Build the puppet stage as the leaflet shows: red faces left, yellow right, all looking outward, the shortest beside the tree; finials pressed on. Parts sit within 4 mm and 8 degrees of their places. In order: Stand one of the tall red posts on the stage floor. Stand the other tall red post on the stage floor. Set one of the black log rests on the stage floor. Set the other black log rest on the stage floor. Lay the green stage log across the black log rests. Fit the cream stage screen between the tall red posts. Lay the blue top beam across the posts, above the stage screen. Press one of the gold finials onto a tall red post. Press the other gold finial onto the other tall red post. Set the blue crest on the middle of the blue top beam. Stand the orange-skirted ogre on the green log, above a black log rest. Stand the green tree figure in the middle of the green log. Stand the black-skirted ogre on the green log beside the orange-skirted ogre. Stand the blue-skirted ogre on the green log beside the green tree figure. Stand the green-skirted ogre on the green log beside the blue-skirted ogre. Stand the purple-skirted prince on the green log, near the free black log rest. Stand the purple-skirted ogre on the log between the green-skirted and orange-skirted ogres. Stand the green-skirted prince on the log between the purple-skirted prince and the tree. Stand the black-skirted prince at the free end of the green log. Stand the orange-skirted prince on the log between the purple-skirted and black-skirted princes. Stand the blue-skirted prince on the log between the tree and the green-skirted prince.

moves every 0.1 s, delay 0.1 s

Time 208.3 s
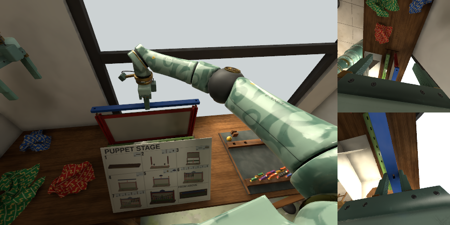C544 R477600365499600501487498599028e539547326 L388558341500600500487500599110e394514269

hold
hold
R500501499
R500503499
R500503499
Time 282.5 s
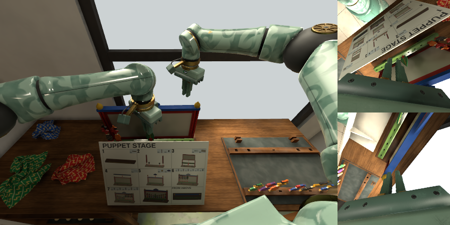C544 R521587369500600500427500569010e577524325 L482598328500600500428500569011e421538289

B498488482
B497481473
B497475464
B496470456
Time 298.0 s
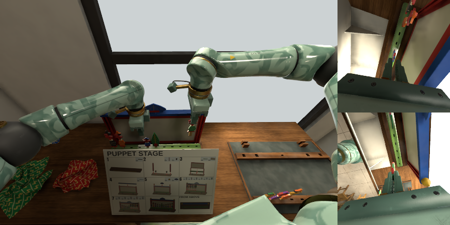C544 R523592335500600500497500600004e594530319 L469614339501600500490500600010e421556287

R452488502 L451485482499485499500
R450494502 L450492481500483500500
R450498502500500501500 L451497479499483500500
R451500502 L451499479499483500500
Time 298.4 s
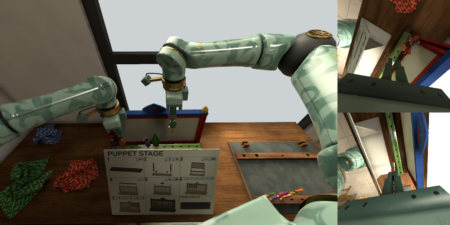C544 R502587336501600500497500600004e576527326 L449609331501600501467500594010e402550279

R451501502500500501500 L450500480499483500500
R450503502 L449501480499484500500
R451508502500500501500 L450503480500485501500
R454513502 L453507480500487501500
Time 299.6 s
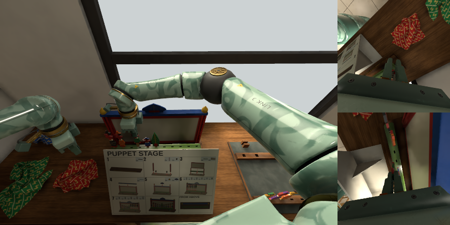C544 R465620338500600498497502600004e533546325 L413615317500600500434500575010e377551254

R501509500
hold
hold
hold
R500499501
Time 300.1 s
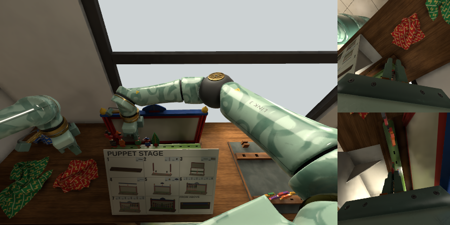C544 R465624338500600499497501600004e533549324 L413615317500600500434500576010e377551254

R500500503
R501501503
R501501503
R500501504
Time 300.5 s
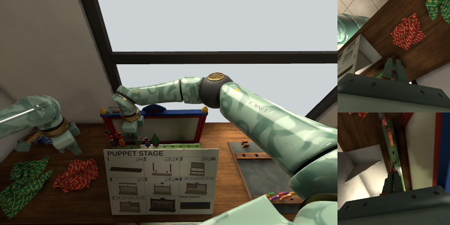C544 R465624339500600499497501600004e533550324 L413615317500600500434500576010e377551254

R500501504500501500500
R500502503
R500503501
R500504499
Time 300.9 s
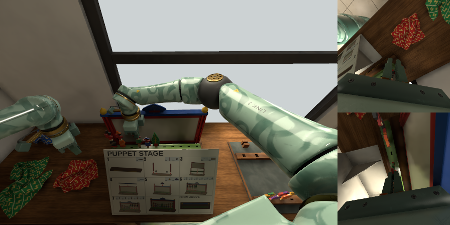C544 R465625341500600499498501600004e532550324 L413615317500600500434500576010e377551254

R501505499
R501505500
R500505500
R500505499
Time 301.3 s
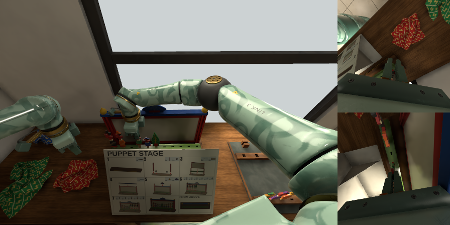C544 R465627341500600499498501600004e532552323 L413615317500600500434500576010e377551254

R500504499
R500504500
R500505500
hold
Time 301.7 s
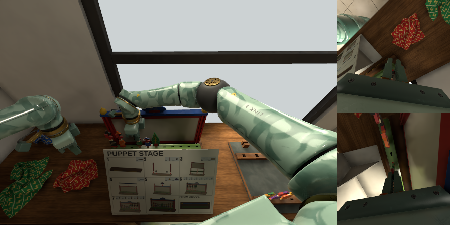C544 R465629341500600499498501600004e531553323 L413615317500600500434500576010e377551254

R501501499
hold
hold
hold
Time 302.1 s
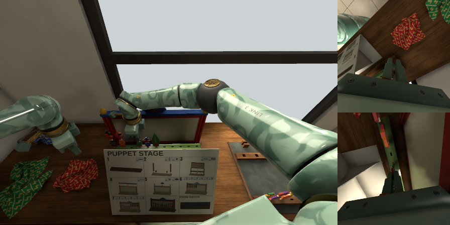C544 R465630340500600499498501600004e531553323 L413615317500600500434500576010e377551254

R500500500500500500510
R500500500500500500506
hold
hold
hold
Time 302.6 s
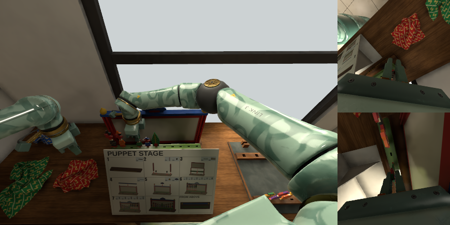C544 R465630341500600499498501600010e531553323 L413615317500600500434500576010e377551254

hold
R500486499 L504488499500500500530
R500471499 L510477499
R502458500500498500500 L522473497
R504451500500497500500 L534474496
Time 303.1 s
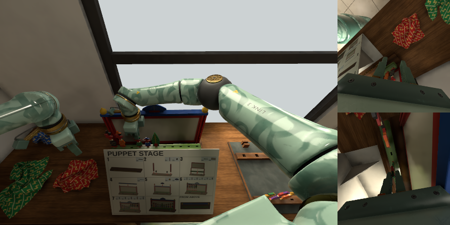C544 R465624340500600499498501600010e533550324 L415610316500600500434500576040e377548255

R508448502500496500500 L541479496
R513450505500494500500 L545486495500500500500
R522455509500493500500e522475505 L546490495
R529460512499493500500 L547493495
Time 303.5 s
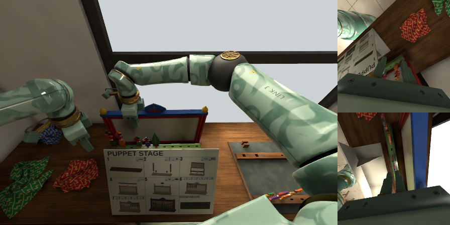C544 R468602342500600499491501600010e538535326 L432601315500600500434500576040e382542262

R536466514499492499500 L548496495
R541472517500491499500 L548497495
R545481518500491500500 L547498494
R547486519500491500500 L546498495
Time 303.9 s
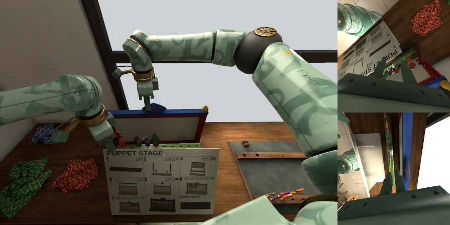C544 R483586348500600499479501598010e552525327 L453598312500600500434500575040e392538273

R548491520500491499500 L540499496
R548495520500491499500 L529499497
R547498520501490500500 L515499498
R547500520501490500500
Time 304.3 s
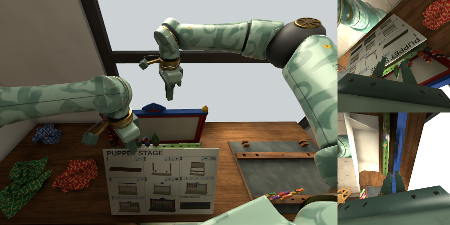C544 R504581357500600499465501594010e569522326 L470597310500600500434500575040e404536281

R547503520500491499500
R547506520500491499500
R547512519500491500500
R546516518501491500500
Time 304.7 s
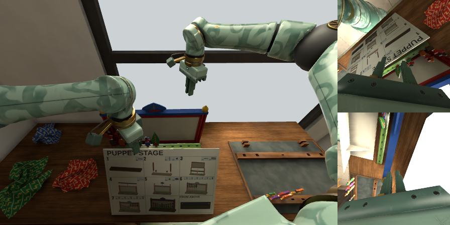C544 R526583366500600499451500587010e583522323 L471597310500600500434500575040e405536282

R542523517501492499500
R537529516500493499500
R529537513500493500500
R522542510501494500500
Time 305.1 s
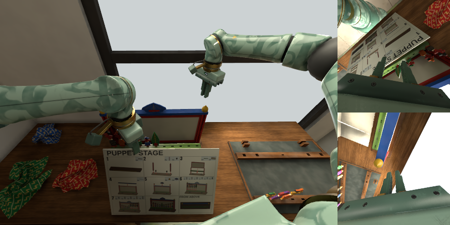C544 R544593374500600499441500581010e591528320 L471597310500600500434500576040e404536282

R513540505501496500500
R506532502501497500500
R501517500
R499505499
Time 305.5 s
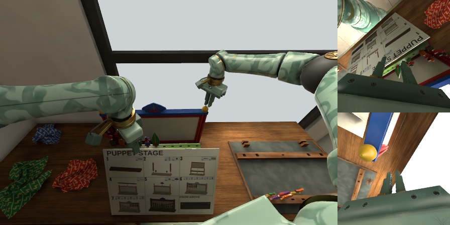C544 R551610377500600500435500576010e593536320 L471597310500600500434500576040e404536282

R500500499
hold
R500499500
B499497496
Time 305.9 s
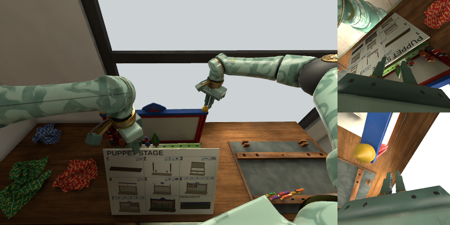C544 R551612377500600500435500576010e593537321 L471597310500600500434500576040e405536282

B498492490
B497487483
B495481476
B493476470
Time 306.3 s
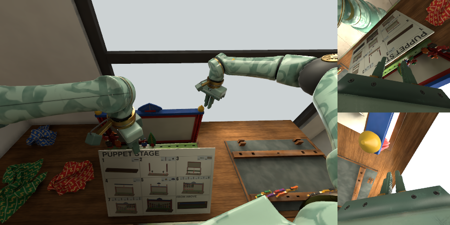C544 R551611377500600500435500576010e596537320 L471597310501600500434501576040e407536283

B492472464
B491468459
B489464455
B488461451
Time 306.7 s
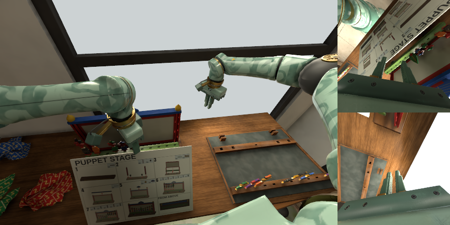C544 R551611377500600500435500576010e597537319 L471597310501600500434501576040e408536284

L502499499 B488459447
B487457445
B486456444
B486456443
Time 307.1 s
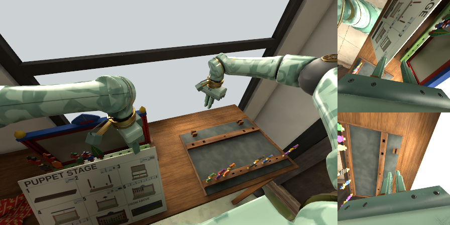C544 R551612377500600500435500576010e593537320 L471597310500600500434501576040e405536282

B487456443
B487457445
B487459447
B488461450
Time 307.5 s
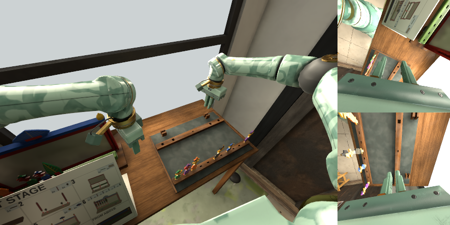C544 R551612377499600500435499576010e597537318 L471597310500600500434500576040e408536283

B490464454
B491468459
B492472464
B493476470
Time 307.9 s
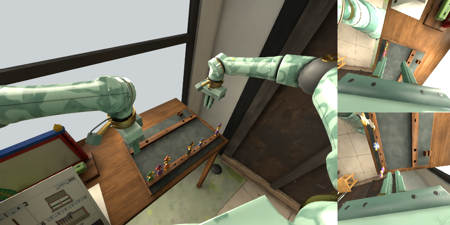C544 R551612377499600500435499576010e592537320 L471597310500600500434500576040e404536282

B495481476
B496486482
B498491489
hold
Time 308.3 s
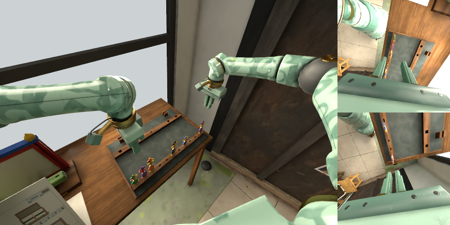C544 R551612377499600500435499576010e592537321 L471597310500600500434500576040e404536282

hold
hold
hold
hold
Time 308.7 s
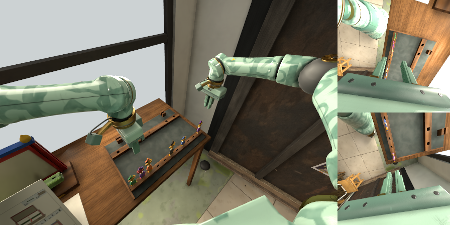C544 R551612377500600500435500576010e593537320 L471597310500600500434500576040e405536282

hold
hold
hold
hold
